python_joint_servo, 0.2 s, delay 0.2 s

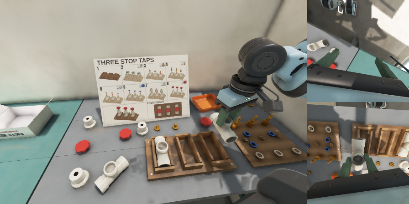R joints 142 78 -95 127 102 -100 50, 387 -359 947, 1 -2 -100, -1 100 -2, 39. L joints 140 64 -80 134 -66 103 -106, 349 260 995, 0 0 -100, 0 100 0, 110. Torso joints 333. Base. Camera 218 -32 1246, 73 -29 -62, -37 -93 0
right.servo_j([2.484, 1.354, -1.651, 2.221, 1.779, -1.743, 0.865])
right.gripper.move(0.039)
left.servo_j([2.443, 1.114, -1.394, 2.341, -1.145, 1.793, -1.854])
left.gripper.move(0.110)
torso.move(0.333)
base.move(0.000, 0.000, 0.000)

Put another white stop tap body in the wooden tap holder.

right.servo_j([2.405, 1.341, -1.671, 2.339, 1.727, -1.649, 1.002])
right.gripper.move(0.000)
left.servo_j([2.443, 1.115, -1.394, 2.342, -1.145, 1.793, -1.854])
